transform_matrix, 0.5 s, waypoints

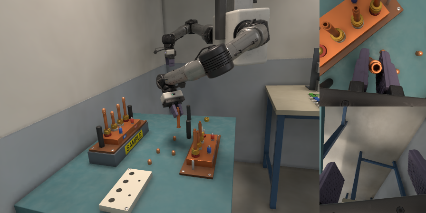R 309 -399 323, 0 0 -100, 0 -100 0, 94. L 443 281 181, -13 62 -77, 98 22 1, 14. Base. Camera 675 1197 519, -16 -94 -30, -98 19 -8
right matrix: 1.000 0.000 0.000 0.309 0.000 -1.000 0.000 -0.399 0.000 0.000 -1.000 0.323; gripper: 0.094
left matrix: -0.175 0.976 -0.133 0.443 0.750 0.220 0.624 0.281 0.638 0.010 -0.770 0.181; gripper: 0.014
base: 0.000 0.000 0.000

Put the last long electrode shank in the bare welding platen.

right matrix: 1.000 0.000 0.000 0.308 0.000 -1.000 0.000 -0.399 0.000 0.000 -1.000 0.323
left matrix: -0.483 0.776 -0.406 0.330 0.597 0.631 0.495 0.261 0.640 -0.003 -0.768 0.188; gripper: 0.000
